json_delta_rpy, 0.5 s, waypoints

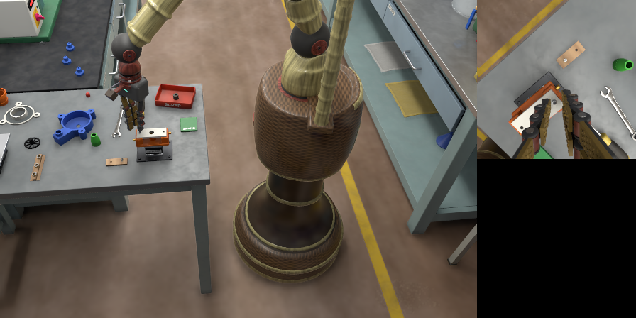R 562 283 983, 4 4 -100, 90 -43 2, 18. Base. Camera 140 1290 1974, 6 -67 -74, -99 -11 2

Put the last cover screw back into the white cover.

{"arm": {"position": {"x": 54.2, "y": 45.4, "z": -46.5}, "rotation": {"roll": -2.1, "pitch": 1.1, "yaw": 32.0}}}
